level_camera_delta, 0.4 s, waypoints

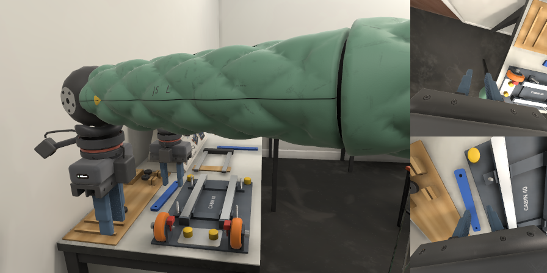R -107 366 763, 0 100 -1, 96 -1 -28, 36. L -163 266 413, 0 100 0, 19 0 98, 29. Base. Camera 1218, -1 29 96, 100 3 0

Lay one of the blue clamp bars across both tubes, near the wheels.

R480514508500500501500 L500500500500500500500 B500500500
